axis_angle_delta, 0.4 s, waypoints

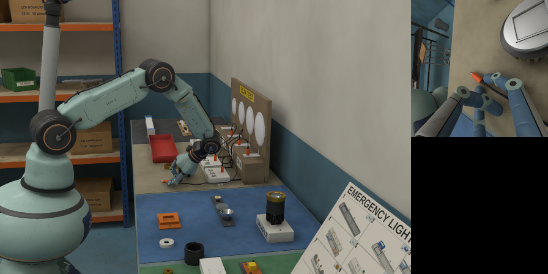R 355 297 19, -58 39 -71, 59 -39 -70, 26, tips 0 29 103, 15 9 146, -15 8 147. Base. Camera 180 -1383 673, 18 95 -27, 98 -19 0

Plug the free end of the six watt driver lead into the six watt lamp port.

position: 0.1 0.0 -0.3; rotation: 0.10 -0.97 -0.22 0.2; gripper: 2.9; thumb: 0.0 0.0 0.0; index: 0.0 0.4 0.1; middle: 0.1 0.5 0.1
base: 0.0 0.0 0.0
